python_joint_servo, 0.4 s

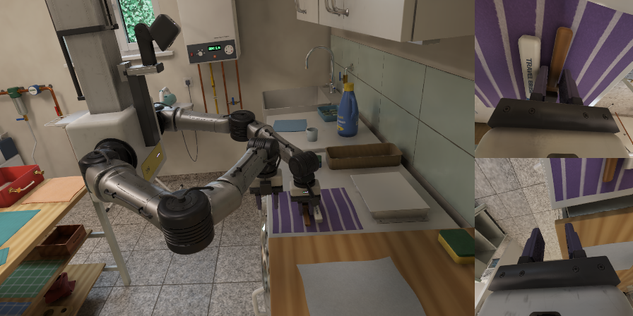R joints 88 44 -87 111 89 -92 -22, 486 -185 977, -1 0 -100, 100 -2 -1, 38. L joints 84 -5 -99 51 90 -79 -34, 609 -83 871, 0 0 -100, -100 2 0, 23. Torso joints 291. Base. Camera 506 -961 1499, -11 90 -42, 99 6 -12
right.servo_j([1.535, 0.771, -1.523, 1.939, 1.561, -1.602, -0.386])
right.gripper.move(0.038)
left.servo_j([1.460, -0.094, -1.730, 0.890, 1.577, -1.381, -0.597])
left.gripper.move(0.023)
torso.move(0.291)
base.move(0.000, 0.000, 0.000)

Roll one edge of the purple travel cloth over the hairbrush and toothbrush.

right.servo_j([1.531, 0.768, -1.524, 1.938, 1.557, -1.599, -0.384])
left.servo_j([1.472, -0.090, -1.720, 0.898, 1.584, -1.396, -0.595])
